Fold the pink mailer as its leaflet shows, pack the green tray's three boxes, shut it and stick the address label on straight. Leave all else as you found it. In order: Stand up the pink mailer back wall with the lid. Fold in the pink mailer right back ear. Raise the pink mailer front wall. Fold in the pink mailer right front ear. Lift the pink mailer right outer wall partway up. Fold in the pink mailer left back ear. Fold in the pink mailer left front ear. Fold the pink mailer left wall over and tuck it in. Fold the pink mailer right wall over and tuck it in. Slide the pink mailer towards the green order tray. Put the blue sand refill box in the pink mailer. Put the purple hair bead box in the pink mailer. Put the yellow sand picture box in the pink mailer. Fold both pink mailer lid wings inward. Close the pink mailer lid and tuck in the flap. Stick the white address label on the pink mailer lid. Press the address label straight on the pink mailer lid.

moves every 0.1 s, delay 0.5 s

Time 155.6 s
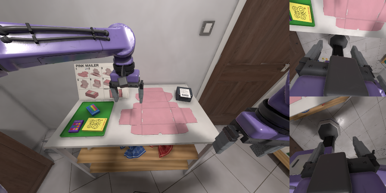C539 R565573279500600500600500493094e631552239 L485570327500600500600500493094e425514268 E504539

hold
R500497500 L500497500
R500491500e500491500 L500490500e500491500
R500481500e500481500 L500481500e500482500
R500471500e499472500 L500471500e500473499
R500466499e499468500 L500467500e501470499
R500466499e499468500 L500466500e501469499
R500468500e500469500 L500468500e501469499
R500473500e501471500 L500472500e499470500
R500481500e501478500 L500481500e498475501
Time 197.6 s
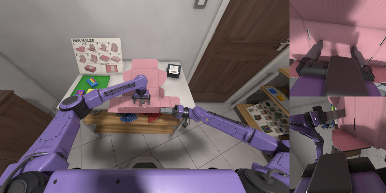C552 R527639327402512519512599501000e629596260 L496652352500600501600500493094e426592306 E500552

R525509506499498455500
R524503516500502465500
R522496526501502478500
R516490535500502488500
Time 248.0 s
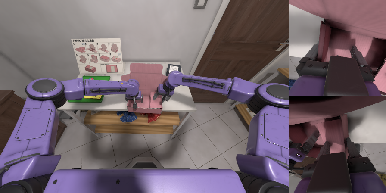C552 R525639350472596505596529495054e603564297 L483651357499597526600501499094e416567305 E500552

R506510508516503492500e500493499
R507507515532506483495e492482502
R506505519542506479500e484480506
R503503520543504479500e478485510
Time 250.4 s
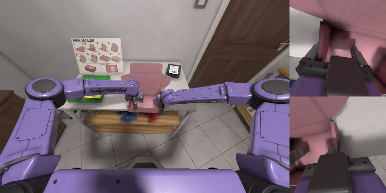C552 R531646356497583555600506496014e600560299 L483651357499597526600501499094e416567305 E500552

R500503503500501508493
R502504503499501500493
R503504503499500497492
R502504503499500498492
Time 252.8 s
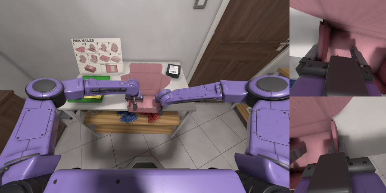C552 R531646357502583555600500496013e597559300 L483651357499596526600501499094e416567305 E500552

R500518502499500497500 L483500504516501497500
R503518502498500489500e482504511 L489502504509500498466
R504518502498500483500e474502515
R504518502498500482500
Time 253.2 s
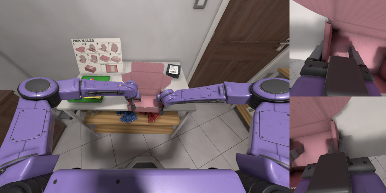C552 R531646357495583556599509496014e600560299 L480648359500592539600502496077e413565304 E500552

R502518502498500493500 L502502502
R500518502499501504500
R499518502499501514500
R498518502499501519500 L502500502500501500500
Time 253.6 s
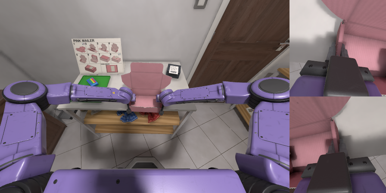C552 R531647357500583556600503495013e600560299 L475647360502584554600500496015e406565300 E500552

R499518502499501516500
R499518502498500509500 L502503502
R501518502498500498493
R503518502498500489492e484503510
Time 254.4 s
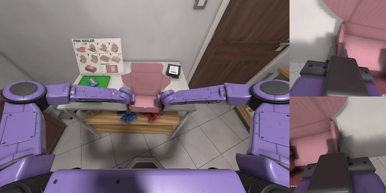C552 R531647357494582556599510496015e602562299 L475647360502584555600500496015e405565300 E500552

R499517502499501514500
R498516502499501519500
hold
R499517502499500510500
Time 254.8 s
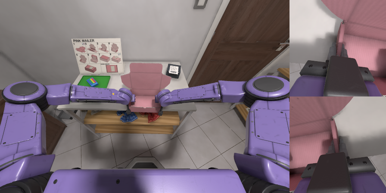C552 R531647357505583555600496496014e597560301 L475648360502584555600500496015e405565300 E500552

R502517502498500499493
R503517502498500489492
R504517502498500483492e472500515
R504516502498500482500e471502515
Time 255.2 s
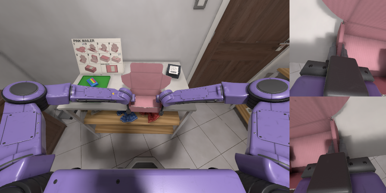C552 R531648357495583556600508496015e601562299 L475647360502584555600500496015e405565300 E500552

R503513502498501490500
R502509502499501498500
R500506502499502503500
R499504502499501504515
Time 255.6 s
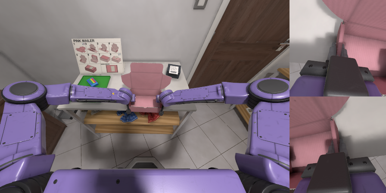C552 R531648357500583556600503496013e600561299 L475647360502584555600500496015e405565300 E500552

R498502502499501503511
R497498502499501502507
hold
R498498500
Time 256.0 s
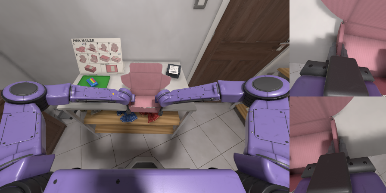C552 R531647357505583555600497497013e596560301 L475648359502584555600500496015e405565299 E500552

hold
hold
hold
hold
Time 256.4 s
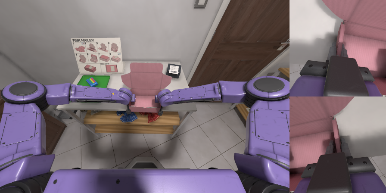C552 R530648356502584554600500496035e597560299 L475648359503584554600500495015e405565298 E500552

hold
R500500498 L500500499
hold
hold
L500500499
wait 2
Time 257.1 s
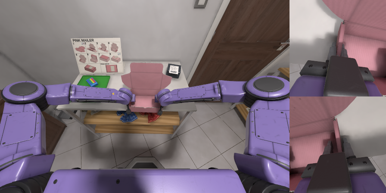C552 R530647356502584554600500495036e597560299 L475648359503584554600500495015e405565299 E500552

R500476499 L500500501500500500493
R500451497e509475488 L501500502500499500493
R499429489e513464481 L501500502500499500493
R499426482e514463478
R499444482e511472482
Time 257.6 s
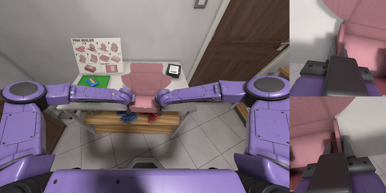C552 R530647356502584554600500495036e597560299 L475648359503584554600500495015e405565298 E500552

R500467488500500499500 L500499500
R500486495 L500497500
L498494502
L490492511
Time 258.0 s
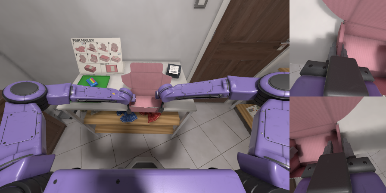C552 R530634355502584554600501495036e599554297 L475648359502584554600500496014e405565299 E500552

L480492522
L471494531
L467496535500499499500e488503493
L465498537e489506494
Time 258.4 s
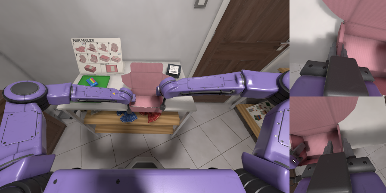C552 R530623351503584555600500495036e602547292 L475648359502584554600500496014e405565299 E500552

L465499537e492507496
L465499537501499500500e494506497
L465499536501498500500e496506498
L467502534e499506500
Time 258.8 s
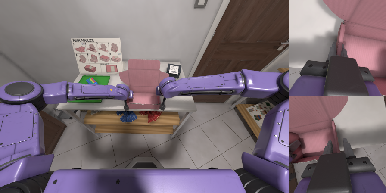C552 R530623351503584554600500495036e602547292 L468645367502584554600500496013e402564297 E500552

L471504530e500508501
L480506521
L489506512
L496506504
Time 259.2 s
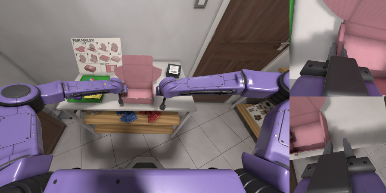C552 R530622351503584554600500495036e602547292 L459645377502584554600500497013e401565296 E500552

L499504501
hold
hold
hold
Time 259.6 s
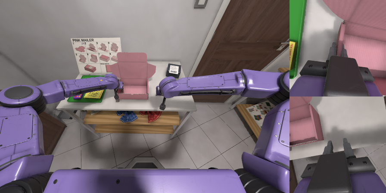C552 R530622351503584554600500495036e602547292 L451646385501584554600500499013e400567296 E500552

R517491485492495499491 L500500500500500500517
R534482469484489497482 L500497500500500500523
R549473455477485496500e551501454 L500488500
R554470448474482496492 L501475499
R555468445473481497500 L501459495
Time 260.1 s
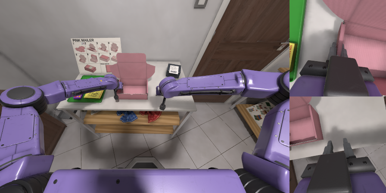C552 R530622351503584554600500495036e602547292 L450648386501584555600500499013e401568296 E500552

R555468444472481497490 L500448490e488477488
R555467444472481496500 L499440487e486474485
R553468446473482496500 L498439485499503501506e484478483
R539476460479486497500 L493455485497518506500
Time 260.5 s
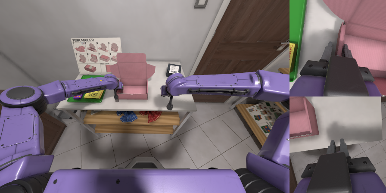C552 R538618344501590544600497503018e610546285 L450647386501584554600500499036e401568296 E500552

R523485476487491498500 L487475487495535511506
L481493488494550515500
L477502489493558517505e482512486
L476504489493560517500e486515490
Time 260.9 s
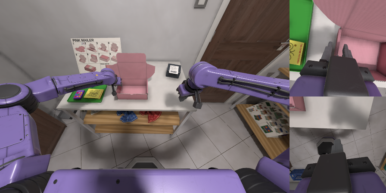C552 R554609328498598518597497522000e623549269 L450633384501584555600500499036e397562293 E500552

L476504488493561518506e492516496
L476504487493562518500
L475504487492562518506
L474505487492562518500
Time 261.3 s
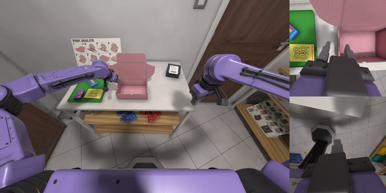C552 R564603319499600501594500534000e627551263 L447622380508586550596508472048e391559288 E500552

R500500500 L473504487492562518505
L473504487493562518500e508506509
L472503487493562518506e509505510
L471503488493561518500e509505510
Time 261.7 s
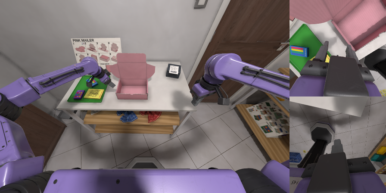C552 R564603318500600500594500535000e627551263 L440624376518592535558519420059e388563285 E500552

L471503489493558517500e507504507
L478502492494543513500
L487501496
L495500498498511504500
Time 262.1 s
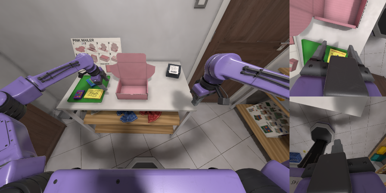C552 R564603318500600500594500535000e627551262 L432625372516598515494516402070e390565287 E500552

hold
hold
L500500500
R500500500
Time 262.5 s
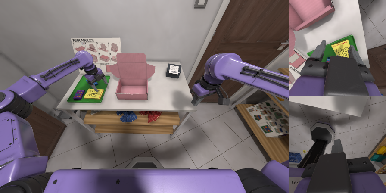C552 R564603318500600500594500535000e627551262 L423626369503600502436503423076e392566289 E500552

B500500506
B500500516
B500500529
R498500500 L498500500 B500500540
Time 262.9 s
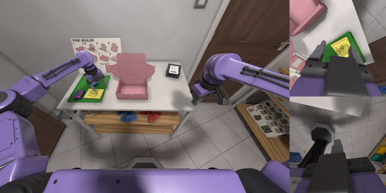C552 R564603318500600500594500535000e627551262 L422626368500600500429500429076e392566290 E500552

L497500499 B500500551
B500500560
R499500500 B500500568
L499500499 B500500574
B500500579
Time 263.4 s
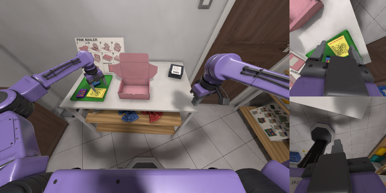C552 R564603318500600500594500535000e627551262 L422626368500600500429499429076e392566290 E500552

R499499500 B500500583
B500500584
B500500584
R500500500 B500500581
